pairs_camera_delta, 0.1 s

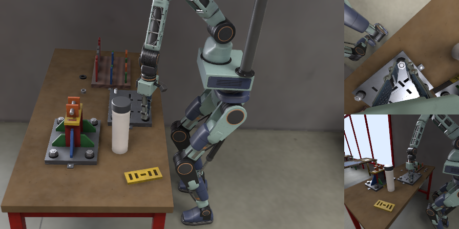R -119 -6 1826, -11 82 57, -34 51 -79, 23. Base. Camera 1839, 10 -82 -56

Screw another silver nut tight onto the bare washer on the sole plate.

position x=+0 y=+0 z=+0 rotation rx=-2.6 ry=+21.3 rz=+14.7 grip=-10 | base forward=+0 left=+0 turn_left=+0.0
